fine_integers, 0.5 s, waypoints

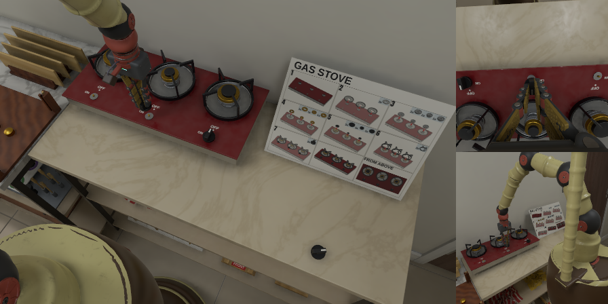R 597 150 1008, 0 0 -100, 2 100 0, 11. Base. Camera 111 -328 1790, 46 20 -87, 38 -92 -1
59670,15024,100777,-262,-31372,76,1075,0,0,0

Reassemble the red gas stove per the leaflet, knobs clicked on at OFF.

59692,15066,100531,-65,-31413,50,0,60,-1,10
